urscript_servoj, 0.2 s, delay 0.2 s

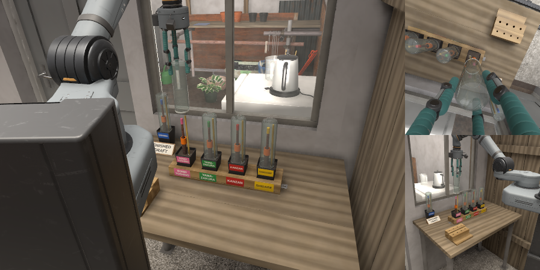R joints -15 30 43 63 -26 88 -85, 650 -73 442, -1 0 -100, -71 71 0, 52. Torso joints 984. Base. Camera -339 -234 723, 87 8 -48, 6 -100 -5
servoj([-0.2662, 0.5186, 0.7474, 1.1073, -0.4528, 1.5375, -1.4891])
rq_move(151)
set_torso([0.984])
set_base([0.000, 0.000, 0.0000])

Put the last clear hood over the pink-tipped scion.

servoj([-0.3546, 0.6328, 0.8043, 1.1654, -0.3949, 1.3877, -1.4603])
rq_move(154)
set_base([0.000, 0.000, -0.0001])
